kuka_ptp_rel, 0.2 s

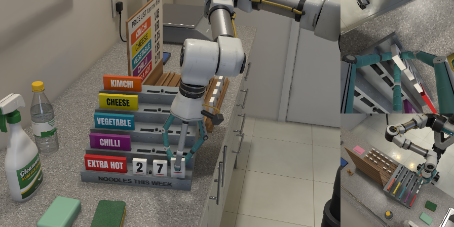R joints 100 22 -103 128 82 -78 70, 438 47 73, 14 2 -99, 79 60 13, 16, tips 0 -15 199, 12 6 200, -13 7 200. Torso joints 403. Base. Camera 227 921 728, 22 -84 -49, -97 -26 0

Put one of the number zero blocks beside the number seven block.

PTP_REL {A1 -0.56, A2 -0.11, A3 -0.48, A4 -0.05, A5 -0.85, A6 0.22, A7 0.23}
GRIP(1.8)
